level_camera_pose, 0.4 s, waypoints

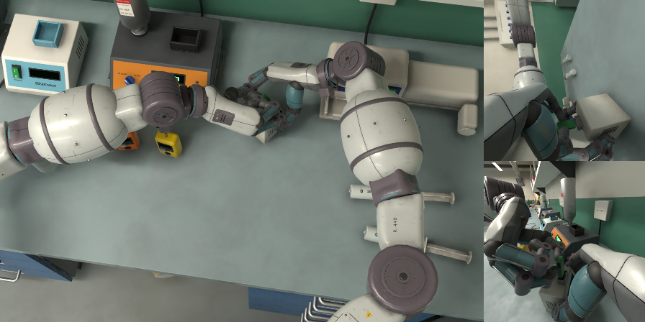R 35 1256 587, -41 81 -42, -72 0 70, 70, tips 22 13 153, 30 103 154, 6 104 155. L 38 1186 585, 59 49 65, -75 4 66, 6, tips 25 -38 133, 27 -73 136, 9 -55 83. Camera 1312, -1 94 35, 100 2 0
R509814397459581458428500570070t500500500i500500500m500500500 L509796396559549565425504566006t500500500i500500500m500500500

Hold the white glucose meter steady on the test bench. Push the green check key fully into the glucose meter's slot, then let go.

R509814397459581458428500570055t501515499i500491500m500495499 L509797396560549564425504567000t500497499i500503499
